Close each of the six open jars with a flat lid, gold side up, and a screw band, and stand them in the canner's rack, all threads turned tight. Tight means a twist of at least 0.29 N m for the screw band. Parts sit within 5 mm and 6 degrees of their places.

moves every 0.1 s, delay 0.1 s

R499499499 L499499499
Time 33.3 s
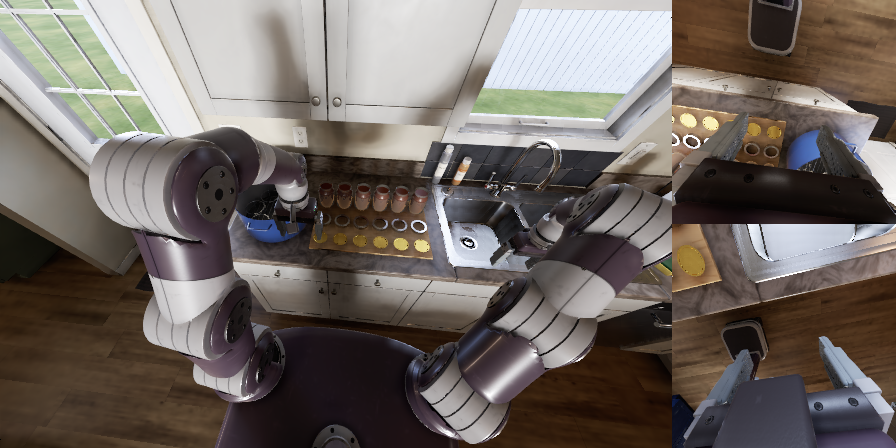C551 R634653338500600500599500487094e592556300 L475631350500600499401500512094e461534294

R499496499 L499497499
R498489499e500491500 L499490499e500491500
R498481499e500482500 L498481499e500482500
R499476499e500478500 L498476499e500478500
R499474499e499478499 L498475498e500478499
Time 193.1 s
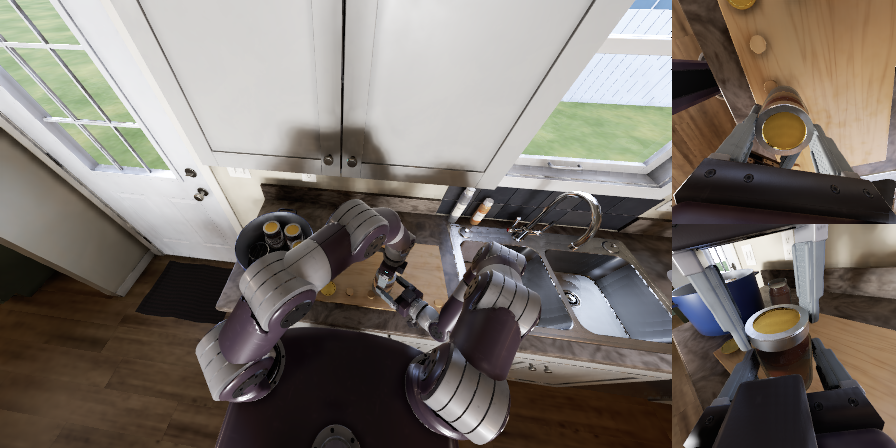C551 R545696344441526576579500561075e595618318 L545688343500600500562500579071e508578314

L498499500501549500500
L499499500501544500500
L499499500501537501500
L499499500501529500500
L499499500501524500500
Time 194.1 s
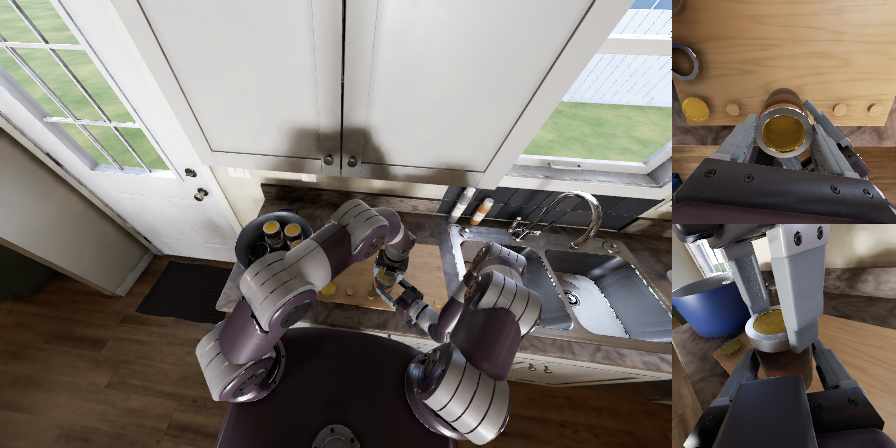C551 R545696344442525578580500560075e595618318 L545688344500600500595500468071e508578314

hold
hold
R498498498500497500519
hold
hold
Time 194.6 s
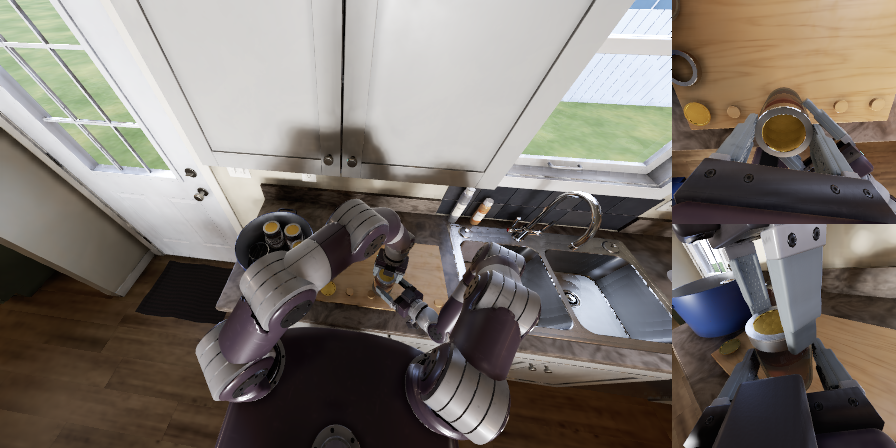C551 R545696344443526578581500559075e594618318 L545688344500600500593500464070e508578314

hold
L497492502
L492486508500500500500
L486481512500499500500
L481477513500496500500
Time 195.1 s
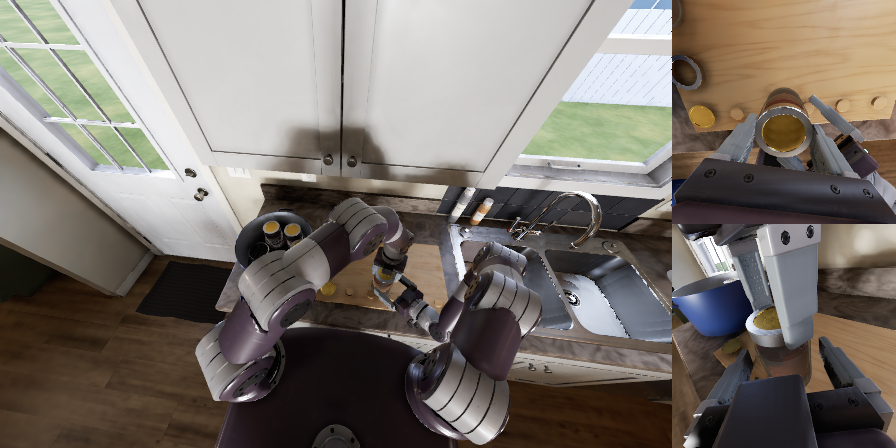C551 R545696344441525577579500561094e595618318 L543686345500600500592500461070e507577315

L473470511500489500500
R499499499 L463465507500480500500
L455463504500474500500
L450461503500471500500
L447461503500469500500
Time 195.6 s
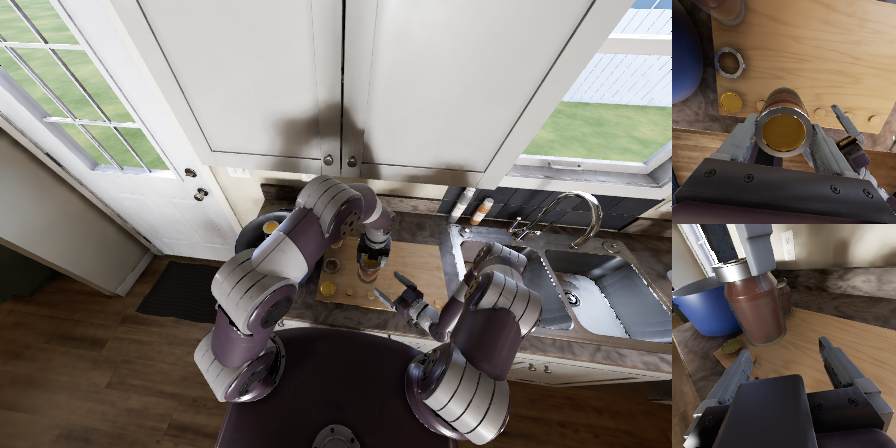C551 R545696344441525576579500561094e595618318 L527671351500600500599500488070e494563315

L446463503500468500500
L445467505500468500500
L444474506500468501500
R495500503 L443482508500468501500
R489500511 L442488510500469500500
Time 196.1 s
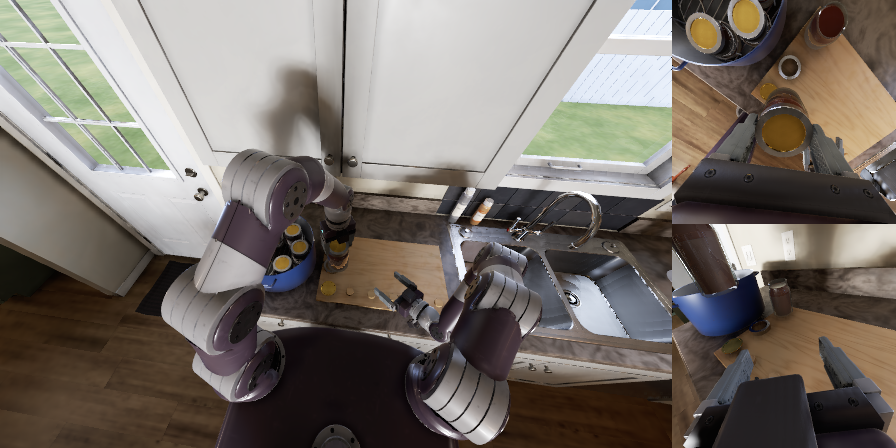C551 R546696344441525576579500561094e596618318 L498654354500600500589500546070e475549309

R483500519 L441493511500470500500
R477500526500500499500 L441496512500471500500
R475501529 L441498512500471500500
R474501529 L442498511500470501500
R474500528 L443497511500470501500
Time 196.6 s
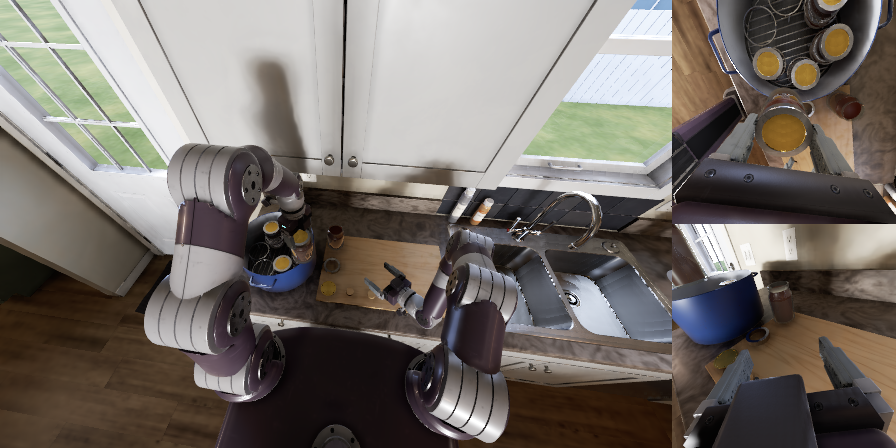C551 R536696355441526576579500561094e579617328 L467652361501600500550500586070e461547310

R475500529 L443497511501471500500
R476501529 L442497511501471500500
R476501529 L443497512500470501500
R475501529 L443497512500470501500
R476501529 L444498512501471500500
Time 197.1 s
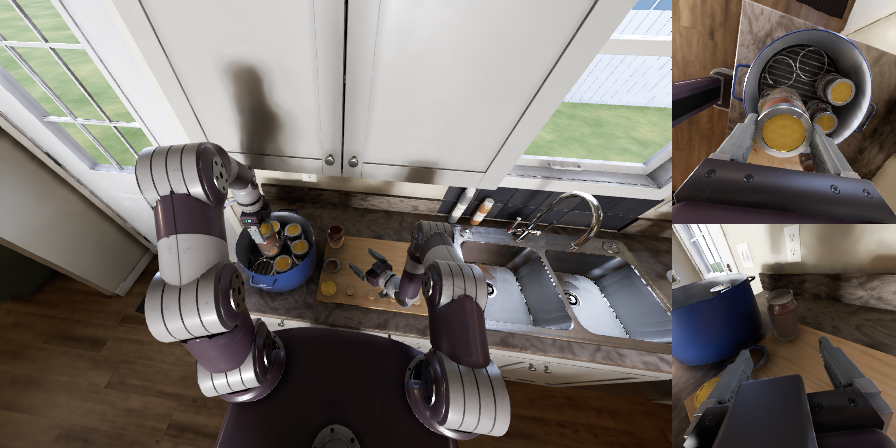C551 R522697372441525576579500561094e558615335 L436652368500600499497501600070e447550315

R479500525 L455504515503477500500
R484500519 L473513519506486500500
R491500512 L489522520508493499500
L498528518507497499500
R502499499 L502532514502499500500
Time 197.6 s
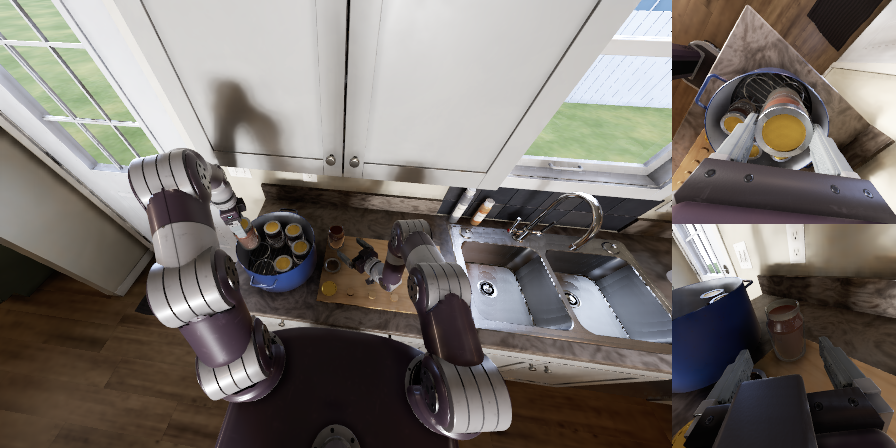C551 R512698385441525576579500561094e548615336 L416659377501600507462494592070e436558322

L503536509498500501500
R501499499 L502534506496500501500
L501526503497500500500
L502514501498500500500
L502504499
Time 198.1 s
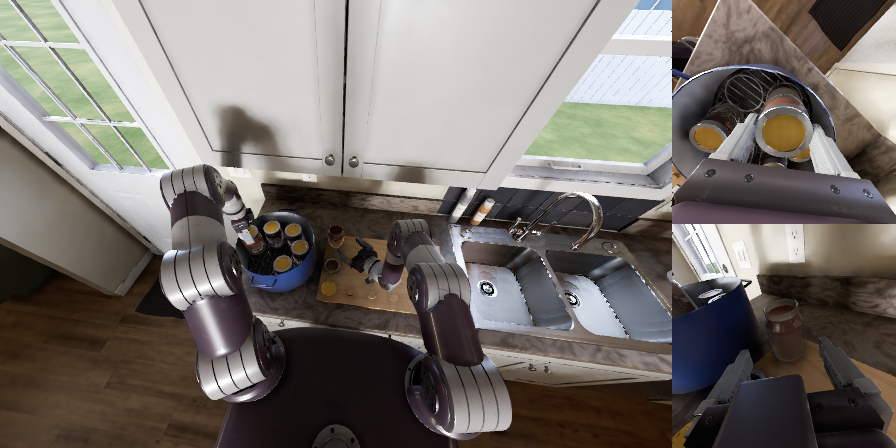C551 R512698385441526576579500561094e547615335 L416677383501600504462497592070e433572331

hold
hold
hold
hold
hold
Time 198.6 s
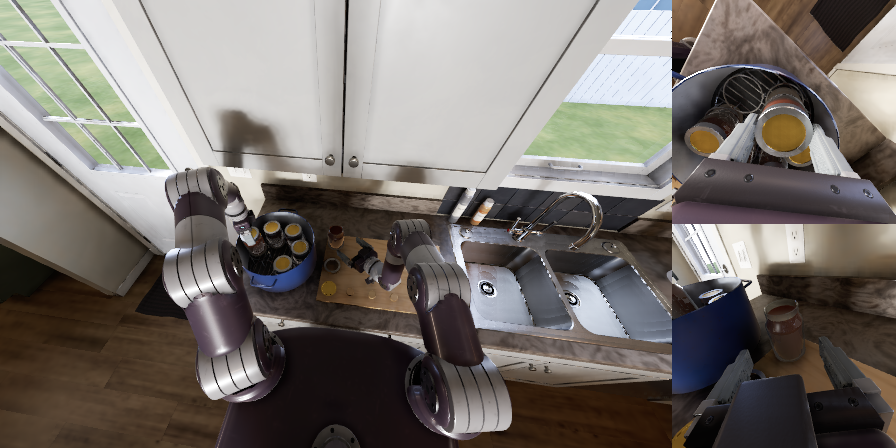C551 R512698385441526577579500561094e547615336 L416679383501600503462498592070e433574333

R502499499 L502496498
R503499498 L503495498
hold
hold
hold
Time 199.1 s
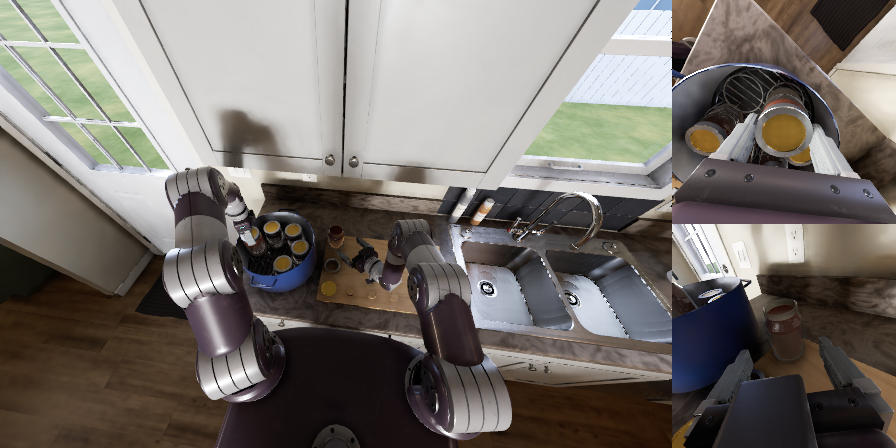C551 R512698385441526577579500561094e547615336 L417679383501600503462498592070e434574333

R494502507 L499498500
R488506516 L499500501
R484508521 L499504501
R483509522 L501508501499500501500
R485506519 L501510501498500501500
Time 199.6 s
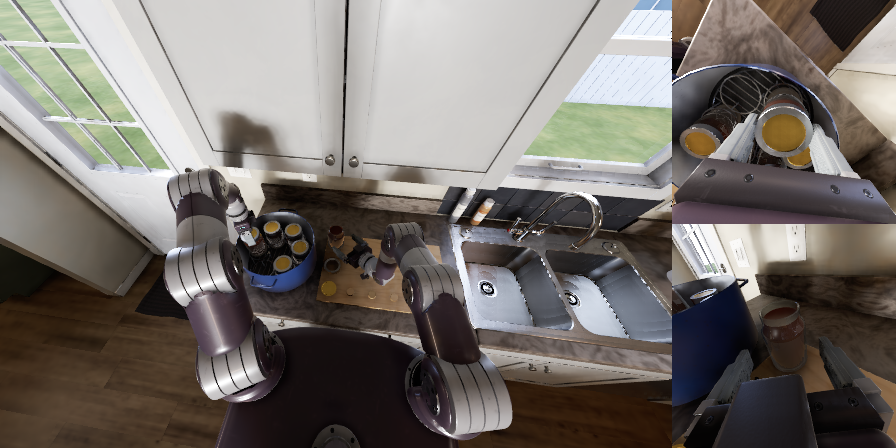C551 R506701393441525576579500561094e543619336 L416682384500600503462498592070e433576334

R489502515 L502512500498500500500
R490500513 L502516499
R491499511 L501518498
R495499505 L501514498
R499498501 L501509498
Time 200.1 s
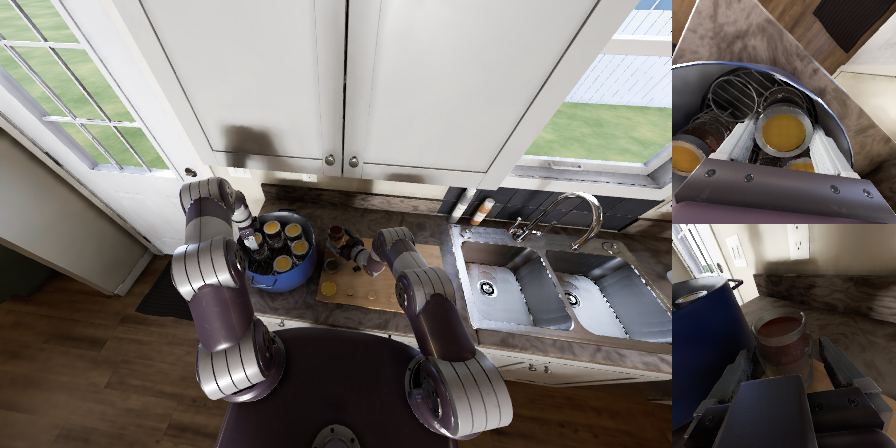C551 R500703401441526576579500561094e538623335 L416691384500600500462500592070e432584337

L502505498
L502503499
L501500499
hold
hold
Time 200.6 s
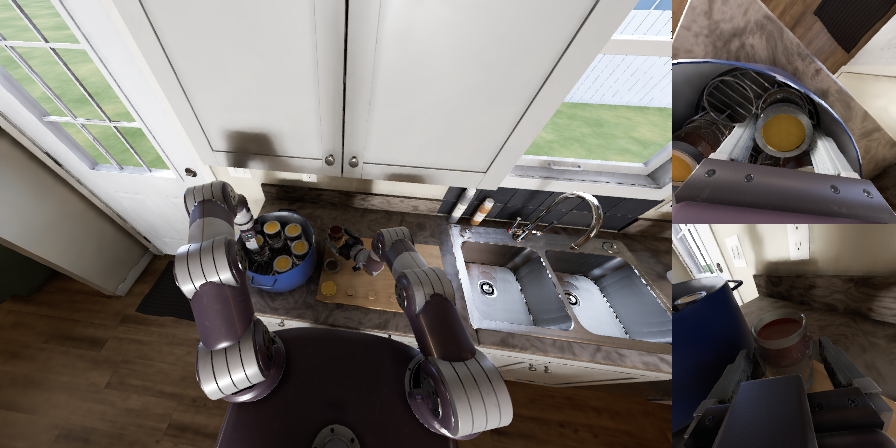C551 R500703401441526577579500561094e538623335 L416695385500600500462500592070e432587339

hold
R501499499500500500460 L501501498500500500511
R501499499500500500460
R501499499500500500465
hold
L501493499501500500500
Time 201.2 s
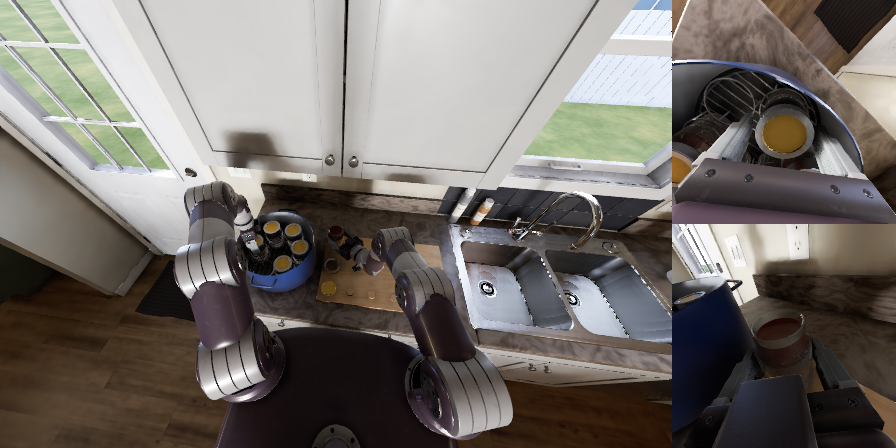C551 R500703402441526577579500561074e538623335 L416696385500600500462500592081e432588339

L501483499503500500500
R501494498 L501473497503500500500
R501485497 L503467493503500499500
R504478491 L510467484503497499500
R509480480 L519470472501492500500
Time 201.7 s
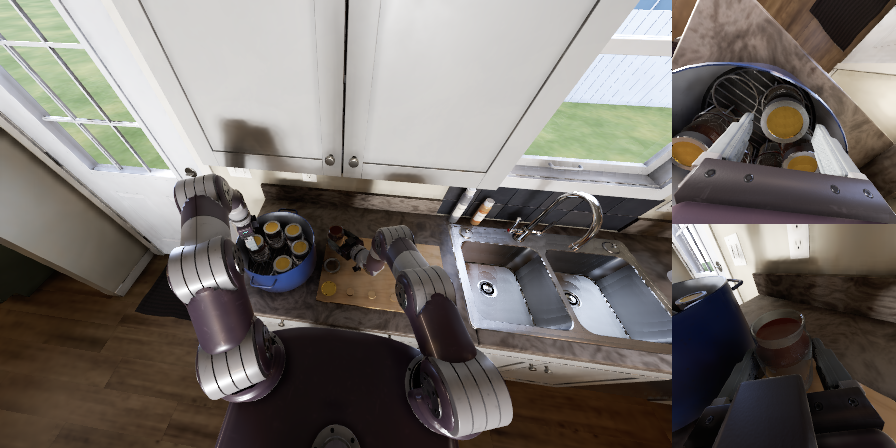C551 R500701401441527576579500561075e538620335 L416686383500600504462496592081e433578334

R515486469 L533478467499482499500
R518491463 L548489470499470498500
R519495461e513497503 L557497474498463498497e516491495
R518497462 L558500476498461498500
R518497461 L558500476499460498500
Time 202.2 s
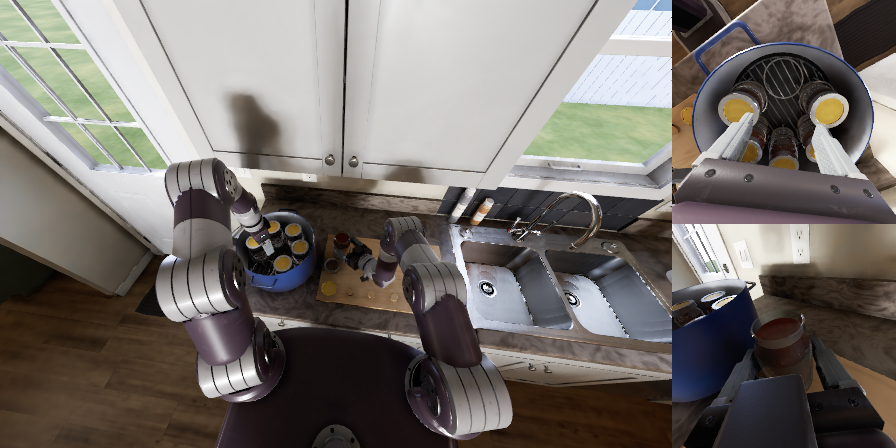C551 R507696385441527576579500561075e542613337 L435677370500600504427497569079e444564326

R517497460 L558500474499459498500
R518497459 L558499473498459498500
R518497459 L558499474499460497500
R518497459 L558500475499460498500
R518497461 L557501475498460498500
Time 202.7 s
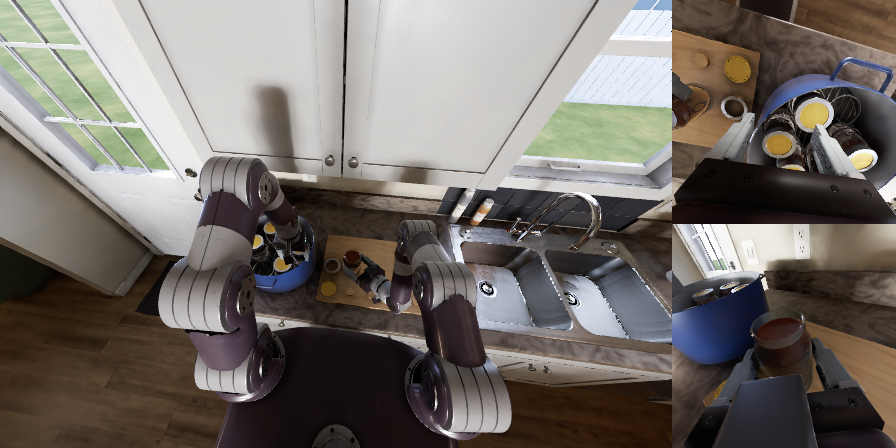C551 R517696363441527576579500561075e552615335 L466677357499600502400499499078e462559321

R515498465 L552508477498464498497
R511498473 L542520481499471498500
R507497483 L528533486500481499500
L515544492500490499500
L506549495
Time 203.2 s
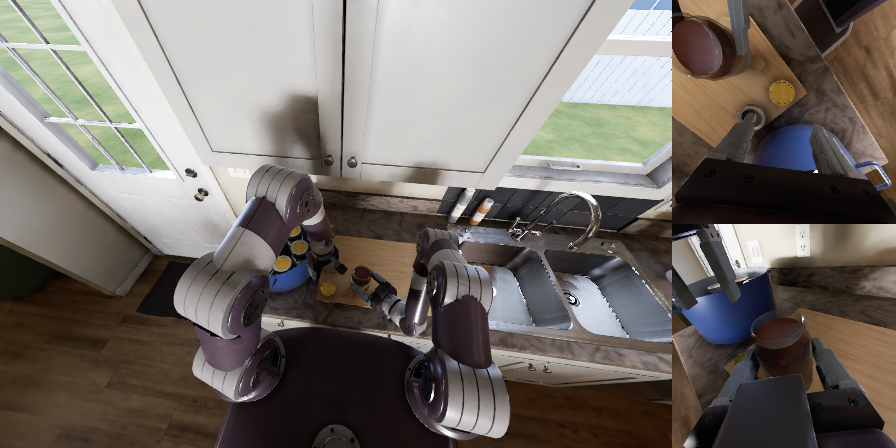C551 R524696347441527576579500561075e564620332 L490686346499600500417499444075e478564321

L503549497
R499498498501500501500 L502543496500500499500
L502530496
L501518497
hold
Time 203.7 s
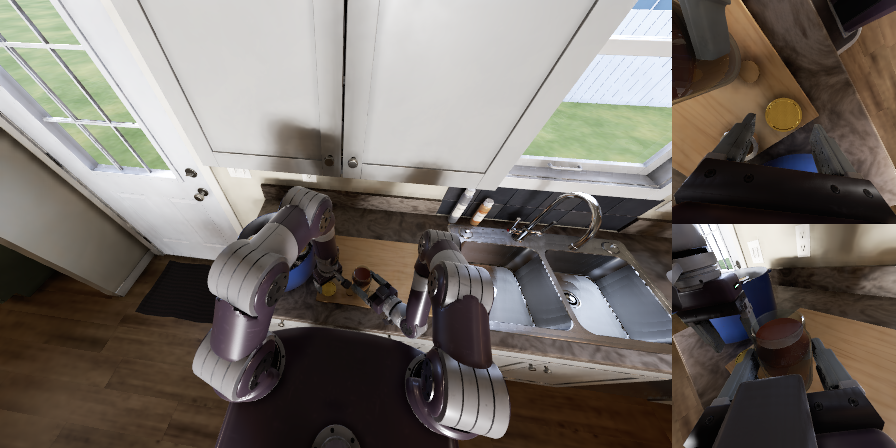C551 R524696346441526576579500561075e565621331 L492709344499600499419499442075e484584329

hold
hold
L499500499
hold
R499498499
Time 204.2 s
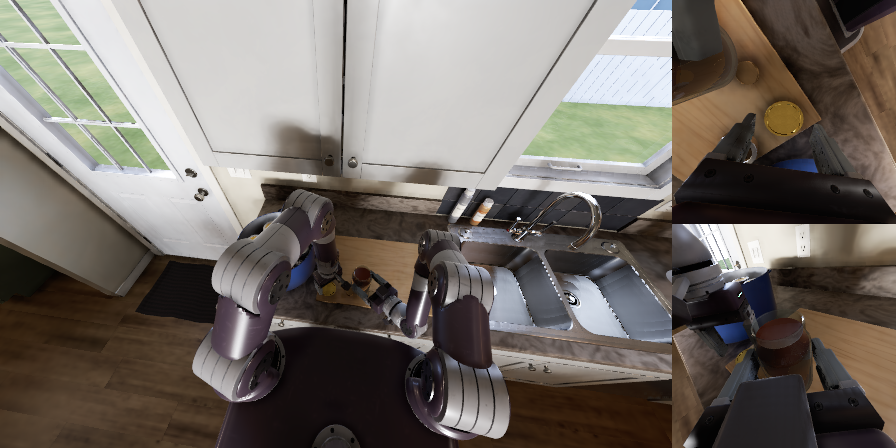C551 R524696347441526576579500561075e565621332 L492711345500600500419500442075e485586329

R498498499
hold
hold
hold
L499505499
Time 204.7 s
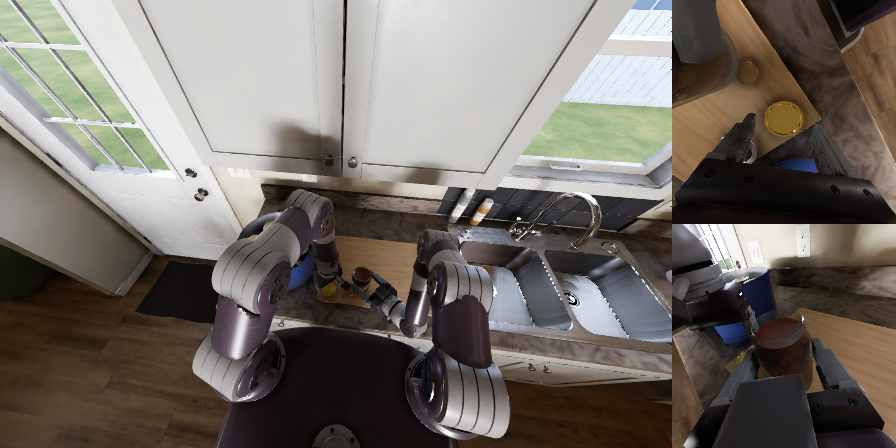C551 R524696347441526576579500561075e564621332 L492711345500600500419500442075e485586330

L498512500
L498515500
L499515500
L499511499
L499507498500500500496
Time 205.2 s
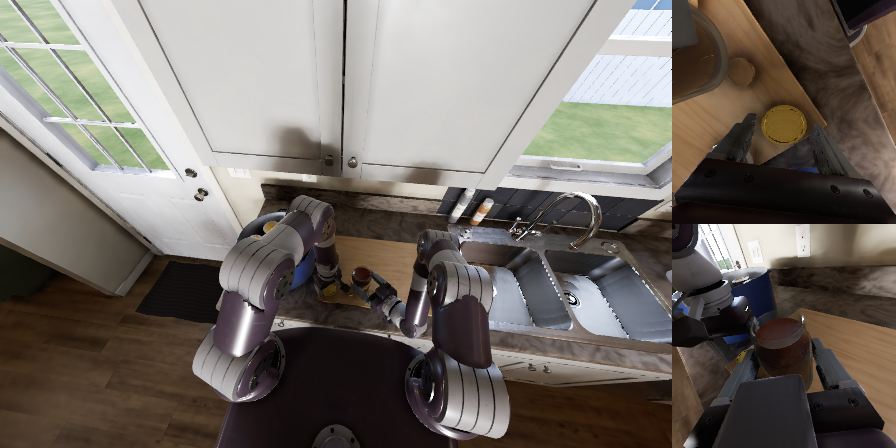C551 R524696347441526576579500561075e564621332 L492717345500600500419500442075e485592331

hold
hold
hold
L500499499501500500479
hold
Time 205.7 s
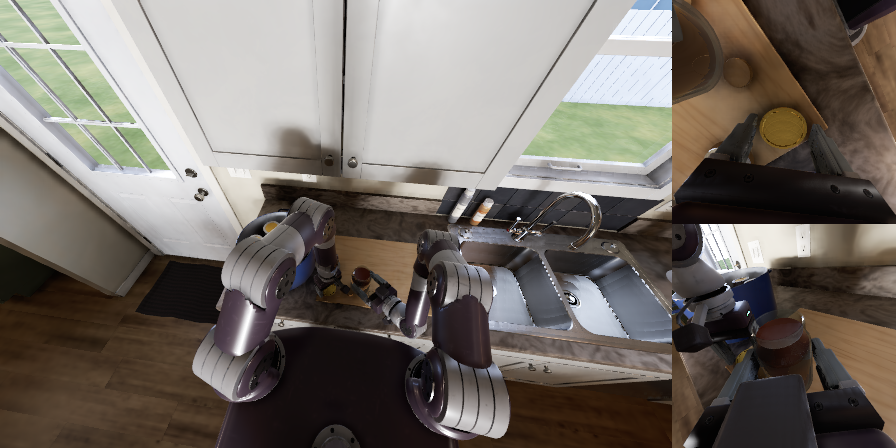C551 R524696347441526576579500561075e564621332 L492719345500600500419499442061e485594332

hold
hold
L499498499
L499489499
L499478499500499500500
L499467498500493500500
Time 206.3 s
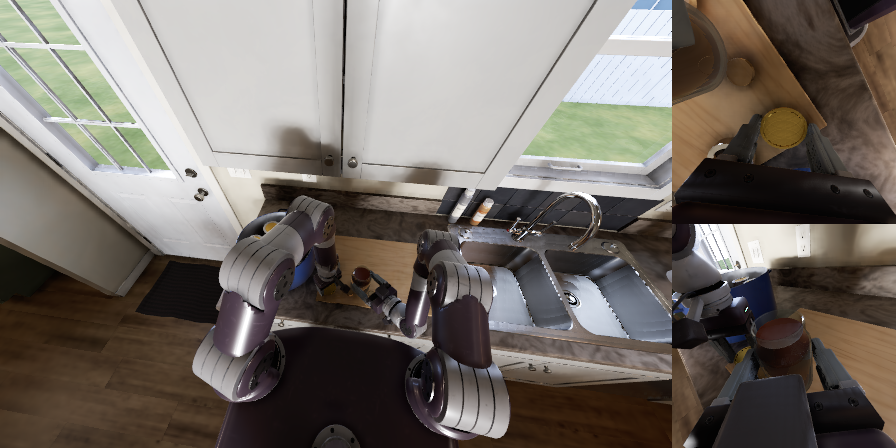C551 R524696347441526576579500561075e564621332 L492718345500600500419500442061e485592331

L499458498500487500500
L500453498499484500500
L501450499499482500500
L506451500499478500500
L515456499499475500500
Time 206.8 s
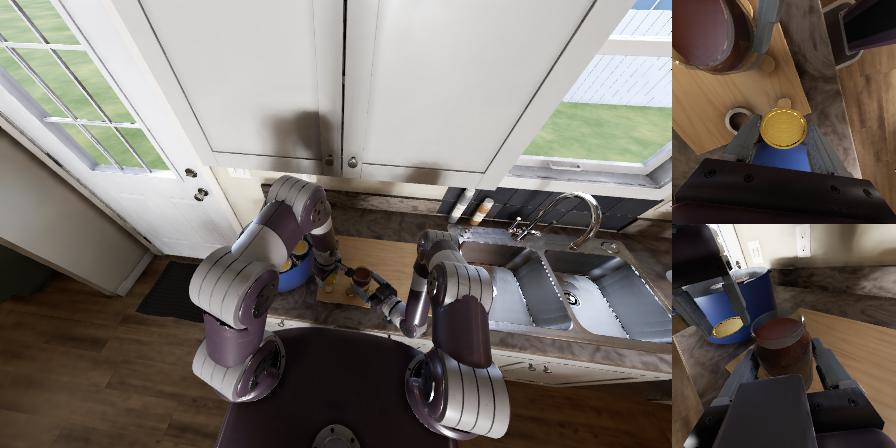C551 R524696347441526576579500561075e564621332 L492692345500600501438501422061e482572324

L529471500500474500500
L539486500500474500500
L535495500500480500500
L524498500500487499500
L512499500500493499500
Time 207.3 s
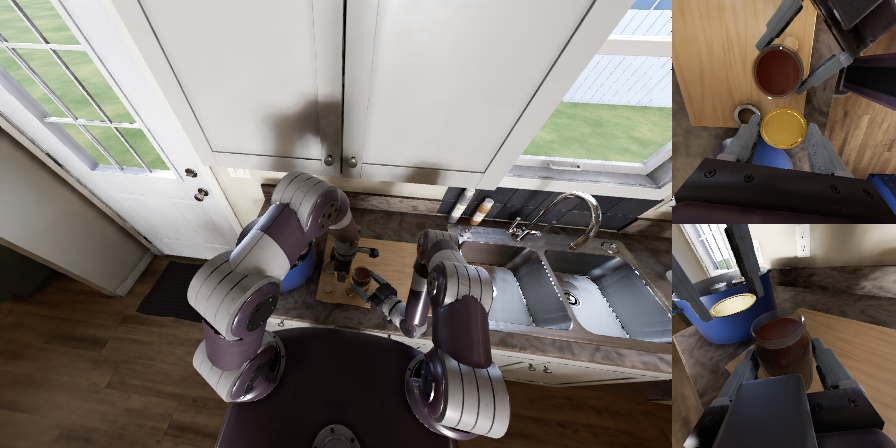C551 R524696347441526576579500561075e564621332 L508682345499600500476500403061e487564316

hold
hold
L499499498
hold
hold
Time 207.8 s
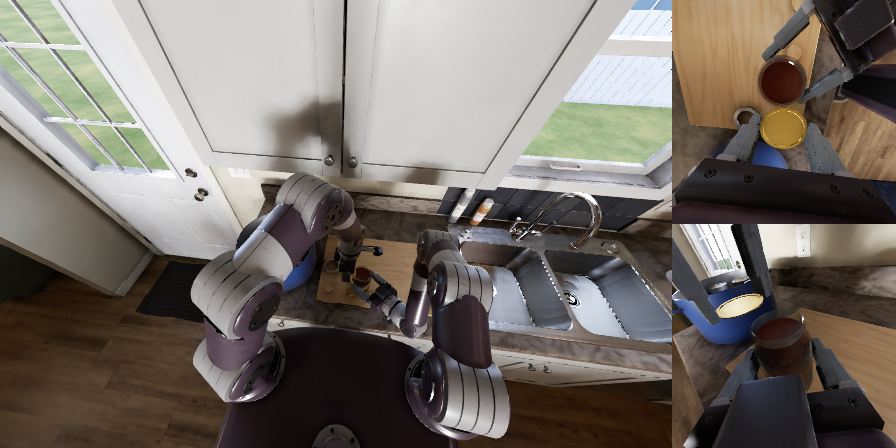C551 R524696347441526576579500561075e564621332 L510682345500600500480500402061e489564316

L499500499
L498500499
hold
hold
hold
L509499499
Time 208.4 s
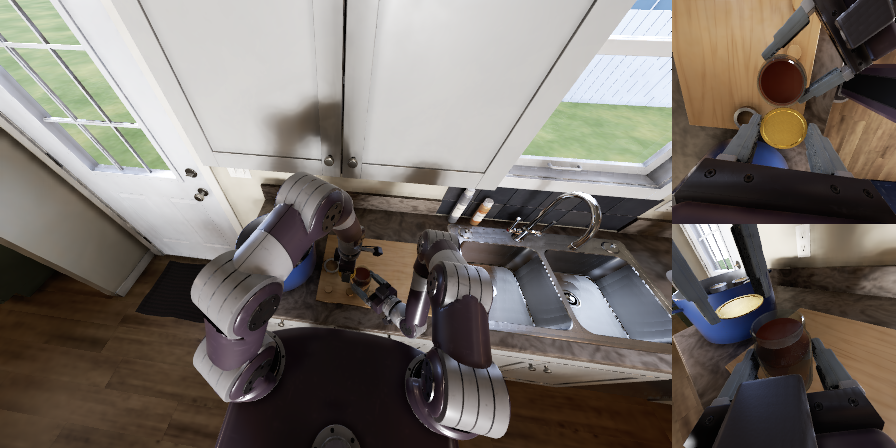C551 R524696347441526576579500561075e564621332 L510682345500600500480500402061e489565316

L519500499
L526500500
L528500500
L521503500
L512505499
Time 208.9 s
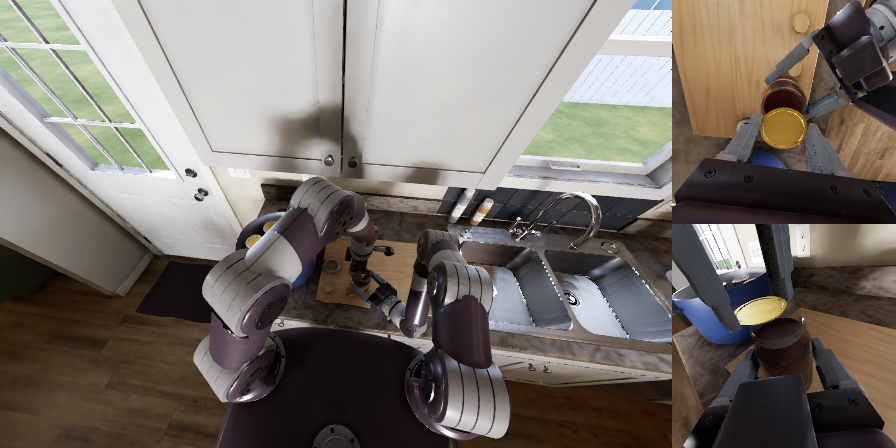C551 R524696347441526576579500561075e564621332 L520683346499600500480500402061e494567316

L505505499
L500504499
hold
L499499499500500499514
L499499499
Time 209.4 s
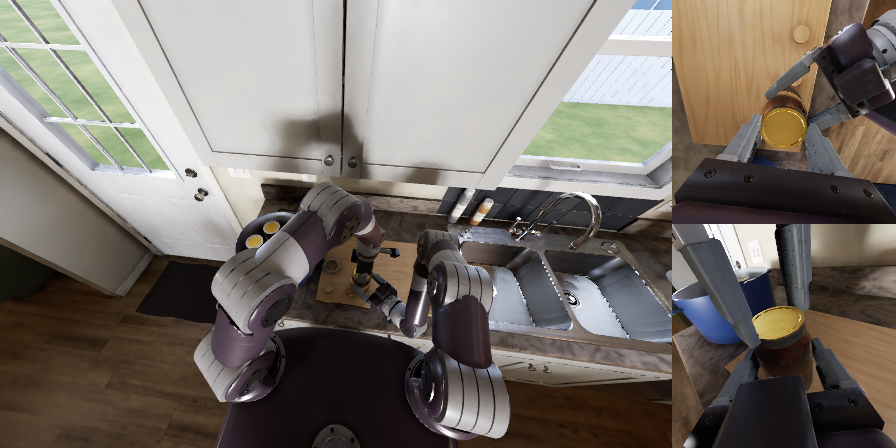C551 R524696347441526576579500561075e564621332 L524685346500600500480500402061e497570316

hold
hold
L499498499
L495492502500498500500
L489487507500495500500
L478491517500490500503
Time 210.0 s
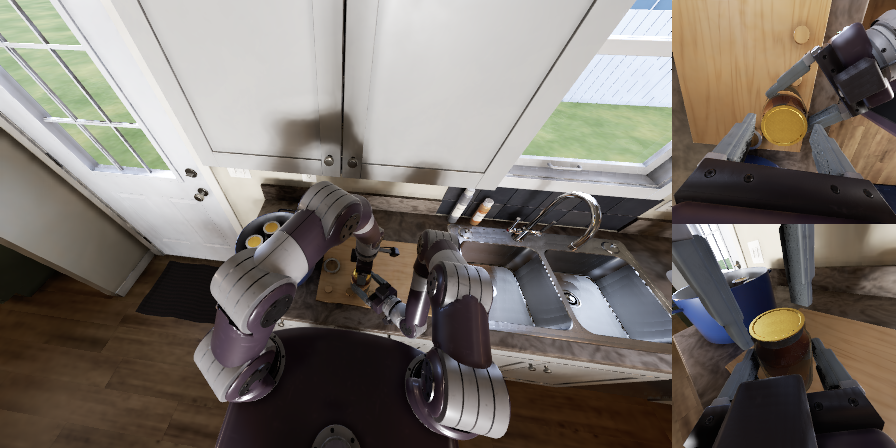C551 R524696347441526576579500561075e564621332 L523684346500600500481500402075e496569316

L467497526500484500504
L462500530500482500500
L461502532500481501500
L462509530501481501500
L466518526501481501500
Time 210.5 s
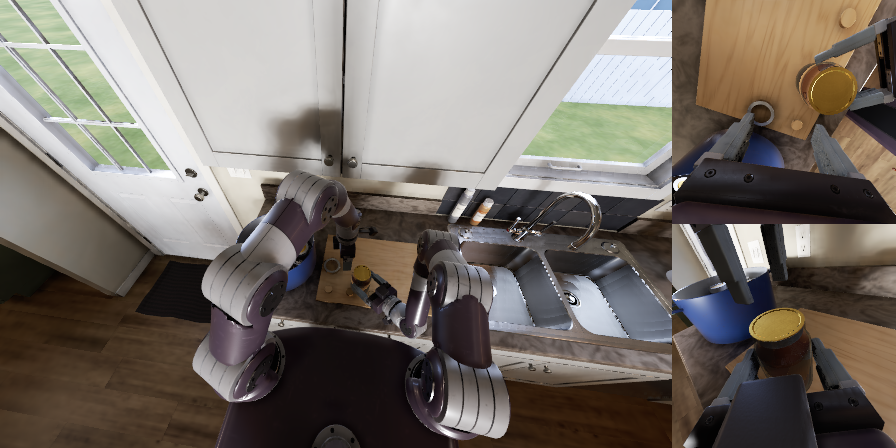C551 R524696347441526576579500561075e564621332 L507682361501600499509499400079e486569324

L477531518501484500500
L487543510501487500500
L493547505501489501500
L495546502501491500500
L497535501501494500500
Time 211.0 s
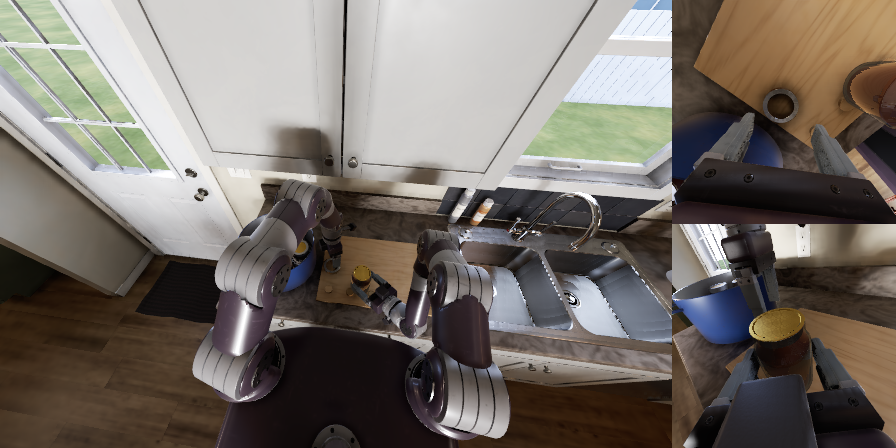C551 R524696346441526576579500561075e564621332 L496701370500600499537499407079e481585335

L498523500501496500500
L499511499501498500500
hold
hold
hold
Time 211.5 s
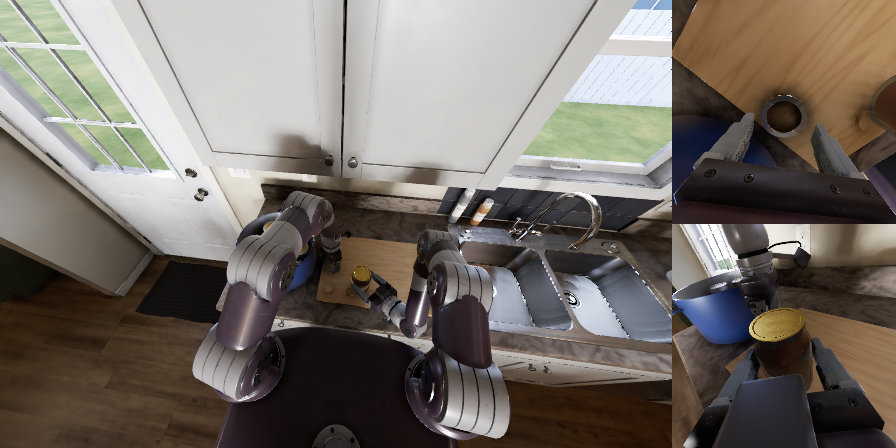C551 R524696346441526576579500561075e564621331 L495712371500600500544500410079e482594338

L501507499
L502515500
L502518500
L501516499
L499512499
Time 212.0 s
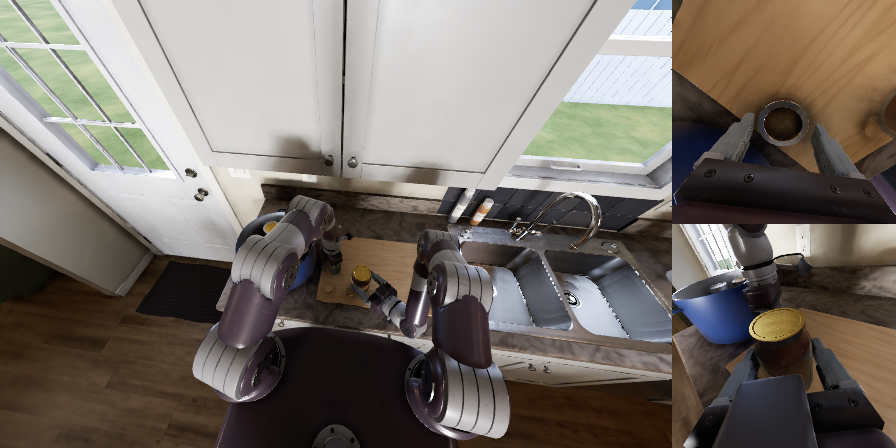C551 R524696347441526576579500561075e564621332 L496718371500600500544500410079e483599339

L499507499
L499503498
hold
hold
L500499499500500500497
